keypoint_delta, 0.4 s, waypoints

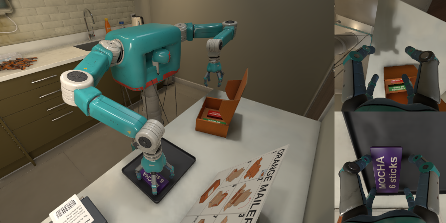R -60 552 362, 0 100 1, 100 0 3, 102, tips 0 -58 123, 57 0 123, 0 57 123, -58 0 123. L 270 451 927, 11 99 -4, 93 -9 36, 86, tips 0 49 123, 50 0 123, 0 -50 123, -49 0 123. Base. Camera 1377, -2 58 81, 100 3 0

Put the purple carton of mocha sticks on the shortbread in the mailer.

R501510501t500500500i500500500m500500500r500500500 L500500500496500498504500502t500500500i500500500m500501500r499500500 B500500500
